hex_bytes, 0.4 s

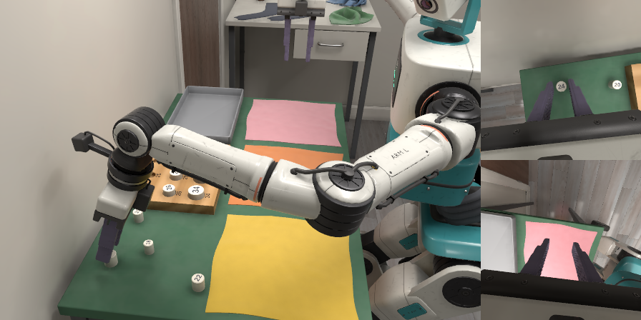R 167 469 1259, -2 100 -9, 99 0 -12, 50. L -234 575 590, -34 94 4, 13 0 99, 33. Base. Camera 1468, 0 55 83, 100 0 0

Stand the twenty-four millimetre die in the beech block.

8008008008008008009BF7B38038D7800800800BE7800800800
